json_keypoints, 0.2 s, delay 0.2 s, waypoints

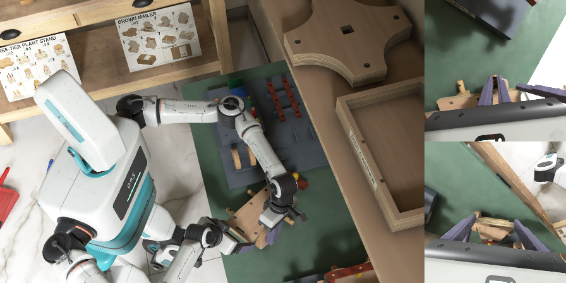R 424 31 83, 21 47 -86, -90 43 2, 110. L 535 55 65, -11 -22 -97, -41 -88 24, 12. Base. Camera 735 -601 1587, -27 52 -81, 95 30 -12
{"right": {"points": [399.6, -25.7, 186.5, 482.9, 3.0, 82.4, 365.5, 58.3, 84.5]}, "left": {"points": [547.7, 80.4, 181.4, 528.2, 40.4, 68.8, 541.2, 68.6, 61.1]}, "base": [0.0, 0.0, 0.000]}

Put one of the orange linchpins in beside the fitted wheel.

{"right": {"points": [398.5, -25.2, 188.6, 478.8, 5.9, 85.8, 370.2, 56.3, 85.9]}, "left": {"points": [548.1, 79.6, 182.1, 525.9, 35.3, 70.6, 544.1, 74.0, 60.3]}, "base": [-0.1, 0.1, 0.000]}
